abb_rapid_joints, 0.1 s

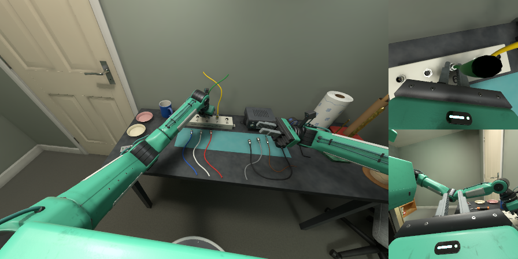R joints 82 61 -103 98 19 70 57, 529 -193 254, -17 95 28, 99 15 6, 22. L joints 57 1 -39 59 29 -76 12, 820 12 60, 46 -20 -86, -37 -93 2, 17. Torso joints 562. Camera 137 9 597, 71 9 -70, 12 -99 0
T_ROB_R: MoveAbsJ [81.5,61.3,-103.2,98.4,18.8,69.8,57.3], vmax, fine, tool0;
T_ROB_R: g_MoveTo 22.2;
T_ROB_L: MoveAbsJ [57.0,1.2,-39.4,59.4,28.7,-75.8,12.3], vmax, fine, tool0;
T_ROB_L: g_MoveTo 16.9;
Set_torso [562.3];

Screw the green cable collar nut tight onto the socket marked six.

T_ROB_R: MoveAbsJ [81.5,61.3,-103.2,98.3,18.8,69.9,57.3], vmax, fine, tool0;
T_ROB_L: MoveAbsJ [59.3,2.8,-38.7,54.6,42.6,-74.3,-14.8], vmax, fine, tool0;
T_ROB_L: g_MoveTo 12.1;
